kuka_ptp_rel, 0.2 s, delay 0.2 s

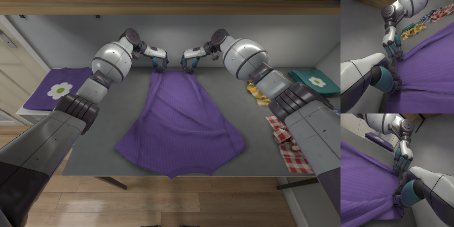R joints 91 26 -57 57 99 -62 -58, 926 -100 840, 6 19 -98, 31 93 20, 0, tips 20 47 153, 30 58 153, 6 60 153. L joints 85 16 -37 55 79 -71 -57, 930 47 840, 5 -19 -98, -30 93 -20, 0, tips 17 -49 153, 30 -60 154, 3 -61 155. Torso joints 424. Base. Head 0 54. Camera 214 0 1366, 58 0 -81, 0 -100 0

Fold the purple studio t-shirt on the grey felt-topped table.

R: PTP_REL {A1 -0.07, A2 -0.16, A3 -0.02, A4 -0.02, A5 -0.13, A6 0.14, A7 0.07}
R: GRIP(16.6)
R: SET_thumb({thumb_x -3.4, thumb_y -37.2, thumb_z 10.7})
R: SET_index({index_x 2.4, index_y 31.1, index_z 7.5})
R: SET_middle({middle_x -0.1, middle_y 20.1, middle_z 3.4})
L: PTP_REL {A1 -0.01, A2 -0.20, A3 -0.06, A4 -0.04, A5 -0.13, A6 0.14, A7 0.10}
L: GRIP(15.2)
L: SET_thumb({thumb_x -3.1, thumb_y 38.3, thumb_z 10.8})
L: SET_index({index_x 1.4, index_y -31.7, index_z 6.7})
L: SET_middle({middle_x -1.3, middle_y -20.5, middle_z 3.6})
